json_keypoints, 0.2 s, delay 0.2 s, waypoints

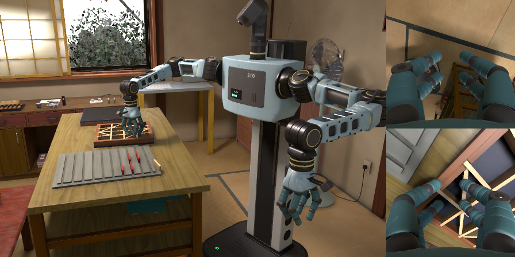R 370 -474 52, -1 4 -100, 30 -95 -5, 24, tips 19 -20 131, 19 21 131, -19 21 132, -19 -20 131. L 425 482 89, 0 5 -100, 99 -14 0, 24, tips 19 20 131, 19 -20 131, -19 -20 130, -19 21 131. Base. Camera 1133 915 587, -60 -74 -31, -77 63 0
{"right": {"points": [371.2, -479.7, 171.7, 362.9, -453.1, 52.9, 376.1, -495.5, 50.8], "thumb": [18.7, -20.0, 131.4], "index": [18.6, 20.6, 131.3], "middle": [-18.6, 20.9, 132.1], "ring": [-18.6, -19.9, 131.3]}, "left": {"points": [424.0, 476.2, 209.0, 446.4, 479.1, 89.1, 402.6, 485.5, 89.2], "thumb": [18.7, 20.3, 130.9], "index": [18.6, -20.1, 131.1], "middle": [-18.6, -19.8, 130.5], "ring": [-18.6, 20.5, 130.6]}, "base": [0.0, 0.0, 0.000]}

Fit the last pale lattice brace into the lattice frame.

{"right": {"points": [387.3, -413.5, 182.5, 375.0, -389.9, 63.4, 395.9, -429.1, 61.8], "thumb": [18.7, -19.9, 131.4], "index": [18.6, 20.7, 131.3], "middle": [-18.6, 20.0, 131.1]}, "left": {"points": [423.8, 477.9, 208.9, 446.4, 479.1, 89.0, 402.4, 485.6, 89.0], "thumb": [18.7, 20.5, 130.5], "index": [18.6, -21.1, 131.1], "middle": [-18.6, -19.9, 130.5], "ring": [-18.6, 20.6, 130.6]}}
